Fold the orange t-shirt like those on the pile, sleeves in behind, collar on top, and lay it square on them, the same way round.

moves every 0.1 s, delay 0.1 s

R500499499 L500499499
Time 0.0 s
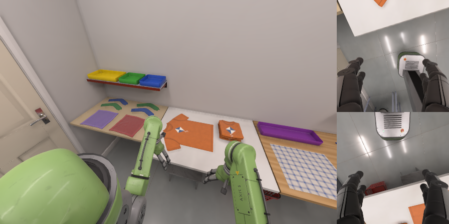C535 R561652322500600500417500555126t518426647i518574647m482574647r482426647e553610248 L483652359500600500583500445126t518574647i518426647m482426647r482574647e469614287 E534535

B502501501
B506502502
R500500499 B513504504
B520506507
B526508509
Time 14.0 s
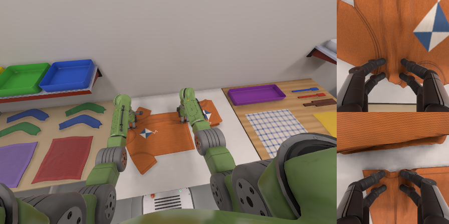C554 R527692377500600501514501401031t519476646i518523646m482523646r482476646e540615302 L438692364501600501514501401033t518525646i518476646m482475646r482523646e446627287 E492555

Rt500507498i500492498m500492498r500510498 Lt500493498i500509498m500509498r500492498
R501505497t500517495i500479493m500479493r500523493 Lt500485495i500521493m500521493r500480493
Rt500524491i500467486m500468486r500533485 Lt500479492i500529488m500528488r500472488
Rt500520492i500472487m500472487r500528487 Lt500486495i500520492m500519492r500481492
R500501498t500510497i500487495m500484494r500516494 Lt500495500i500507499m500508499r500492499
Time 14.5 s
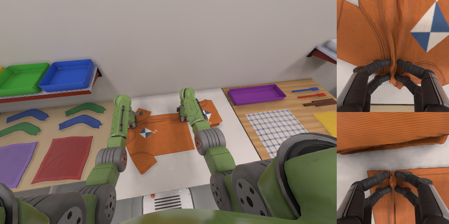C555 R527693377500600500514500401001t519489642i518507640m482509641r482492641e540615302 L438693363501600500514500401003t518512642i518492641m482490641r482508641e446627286 E492555

R500502498t500505500i500494499m500491498r500509498 L501500499t500499501i500502501m500504501r500496501
R500503498t500502501i500498501m500495500r500504500 L501501499t500500501i500499501m500501501r500499501
Rt500500501i500500501m500498500r500502500 L500503499t500500502i500499502m500500501r500500501
Rt500499502i500501502m500500501r500500501 Lt500501502i500497502m500499501r500501501
Rt500498502i500503502m500502501r500499501 Lt500502502m500498502r500502502
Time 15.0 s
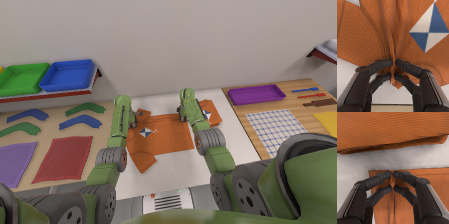C554 R527693377500600501514501401002t519490643i518508642m482509643r482491643e540615302 L438693364501600501514501401004t518511644i518491643m482490644r482509644e446627287 E492555

R500505498m500502502r500498502 Li500498501
Rt500497502i500503502m500502502 Lm500498501
Rt500496502i500504502m500504502r500496502 Lt500503501i500497501m500497501r500503501
Rt500493502i500507502m500507502r500493502 Lt500505502i500494502m500494502r500507502
R500505498t500491502i500509502m500509502r500491502 Lt500507502i500493502m500493502r500509502
Ri500509502m500509502r500491502 L500504498t500507502i500493502m500493502r500509502
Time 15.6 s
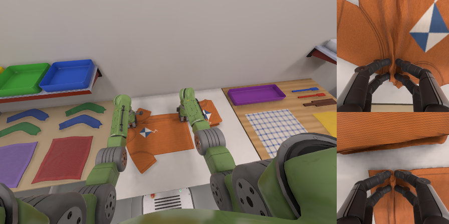C554 R526693377499600501514501401008t519488645i518512644m482511645r482488645e540615303 L438692364501600501514501401010t518513645i518487645m482487645r482512645e445627288 E492555

R501505497t500492502i500509502m500509502r500492502 Lt500507501i500493501m500493501r500508501
R501504497i500508503m500508502r500493502 Lt500506501i500494501m500493501r500507501
Rt500494502i500507503m500508502r500493502 L501504498t500506501i500495501r500507502
Rt500499502i500502502m500502502r500498502 Lt500501501i500499501m500499501r500502502
Rt500504499i500495499m500494499r500506498 Lt500493498i500510497m500510497r500491497
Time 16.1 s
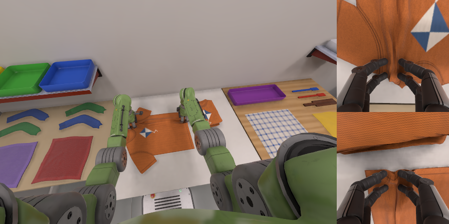C554 R527692377499600501514501401022t519480646i518518646m482519646r482481646e540615302 L438692364501600501514501401023t518520646i518481646m482481646r482519646e446627287 E492555

Rt500514495i500481493m500480493r500520492 L500504498t500483493i500524490m500524490r500477490
Rt500522490i500470485m500469485r500531485 L500503498t500476488i500534482m500534482r500467482
Rt500518492i500475487 Lt500482492i500525487m500525487r500475487
Rt500512495i500482491m500480490r500520491 L500501499t500485494i500521489m500522489r500478489
Rt500510496i500485493m500483492r500516493 Lt500487494i500520490m500520490r500479490
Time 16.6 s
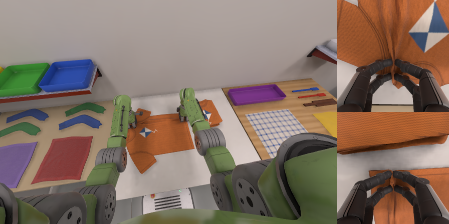C555 R527693377500600500514500401000t519491643i518507642m482509643r482492643e540615302 L438693363501600500514500401001t518510643i518492643m482492643r482509643e446627286 E492555

R500503498t500508497i500487495m500485494r500514494 L500502499t500488495i500518491m500518491r500482491
Rt500506498i500490496m500488495r500511496 Lt500491497i500514494m500515494r500485494
R500504498t500504499i500493498m500491497r500508497 Lt500493498i500511496m500512496r500489496
Rt500506498i500492497m500490496r500509496 L500503499t500491496i500513494m500514494r500486494
Rt500510496i500485493m500483492r500516493 Lt500488495i500517492m500518492r500482492
Rt500514494i500481490m500479489r500520490 Lt500486493i500521489m500521489r500479489
Rt500520489i500472483m500470482r500529482 Lt500479489i500529482m500530482r500470482
Rt500521488i500470481m500468480r500530481 Lt500478488i500531481m500531481r500469481
Rr500530481 Li500531480m500531480r500468480
L500503499m500532480
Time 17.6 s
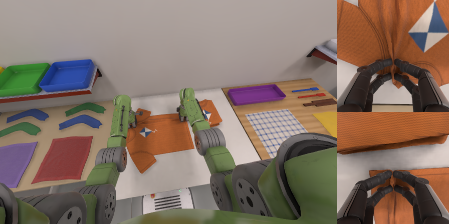C554 R527693377500600500514501401000t519491644i518507643m482509644r482493643e540615302 L438693364501600500514500401001t518509644i518492644m482492644r482509644e446627287 E492555

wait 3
L500502499
hold
hold
Lt500478487
R501501498 L500499499
R500496498500500500500 L500494500
R500490499 L500489500501500501500
R500485499 L501484500
R501482499501500500500 L501482499
R501482500 L500481500501500500500
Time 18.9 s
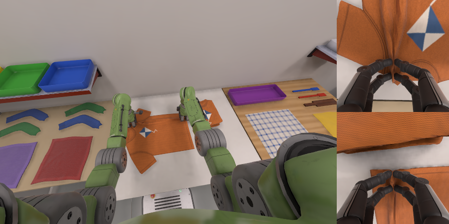C555 R527689376500600500514501401000t519491644i518507643m482509644r482493643e540614300 L438689363500600501514501401001t518509644i518492644m482492644r482509644e446626285 E492555

R500481501501500500500 L500482501
R499481501501500500500 L500481502501500500500
R500480501 L500480502501499501500
R500478502501500500500 L500479501502500501500
R500477502502500500500 L500478502502500501500
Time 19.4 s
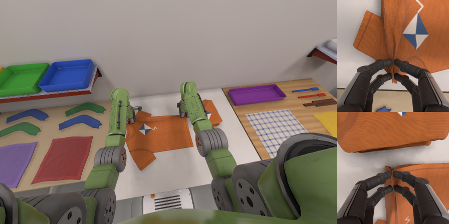C555 R527680377500600502514503401000t519491644i518507643m482509644r482493643e540611299 L438679365499600503515503401001t518509644i518492644m482492644r482509644e446624286 E492555

R500477502503500500500 L499477503502500500500
R499477503503500501500 L499476504503500500500
R499476504503500501500 L499476504503500500500
R499475506503500500500e500489502 L499475505503500501500
R499475506503500500500e499488503 L499475506503500501500e500493503
